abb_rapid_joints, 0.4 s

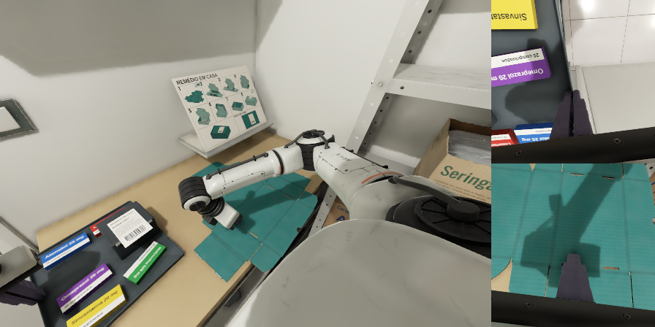R joints 69 48 -90 109 57 -107 -28, 412 -339 857, 1 -51 -86, -100 1 -2, 0. L joints 71 23 -78 70 62 -78 51, 616 143 859, 25 -1 -97, -7 100 -3, 3. Torso joints 390. Base. Head -48 36. Camera 128 -65 1375, 54 -60 -59, -74 -67 0
T_ROB_R: MoveAbsJ [69.4,48.5,-89.9,109.3,57.0,-107.0,-27.5], vmax, fine, tool0;
T_ROB_R: g_MoveTo 0.0;
T_ROB_L: MoveAbsJ [71.1,23.1,-77.7,70.0,62.1,-78.0,50.7], vmax, fine, tool0;
T_ROB_L: g_MoveTo 2.7;
Set_torso [390.3];
Set_base [0.0,0.0,0.0];
Set_head [-48.1,36.0];

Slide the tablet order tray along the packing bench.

T_ROB_R: MoveAbsJ [74.4,51.0,-96.8,118.4,63.4,-106.2,-16.5], vmax, fine, tool0;
T_ROB_R: g_MoveTo 0.5;
T_ROB_L: MoveAbsJ [71.7,21.3,-78.2,68.6,61.4,-79.5,52.2], vmax, fine, tool0;
T_ROB_L: g_MoveTo 22.8;
Set_torso [389.4];
Set_base [0.0,-0.2,0.0];
Set_head [-48.0,36.1];
